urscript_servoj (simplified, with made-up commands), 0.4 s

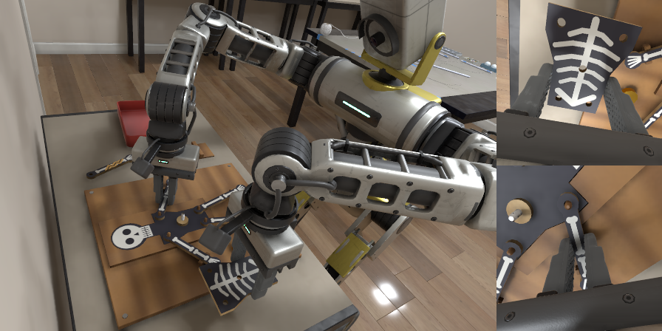R joints 107 22 -111 78 -71 79 3, 513 -103 19, -1 0 -100, 76 -65 -1, 13. L joints 113 28 -111 81 112 -84 39, 506 145 71, 0 0 -100, -16 -99 1, 55. Torso joints 236. Base. Camera 746 327 483, -58 -56 -59, -77 61 18
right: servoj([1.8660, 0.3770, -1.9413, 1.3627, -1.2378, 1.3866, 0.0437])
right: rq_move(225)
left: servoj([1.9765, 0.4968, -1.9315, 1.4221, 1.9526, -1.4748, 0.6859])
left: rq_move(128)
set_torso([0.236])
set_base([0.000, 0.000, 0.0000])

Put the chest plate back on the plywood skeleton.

right: servoj([1.8678, 0.3806, -1.9431, 1.3714, -1.2454, 1.3786, 0.0496])
right: rq_move(181)
left: rq_move(151)
set_base([0.000, 0.000, -0.0002])
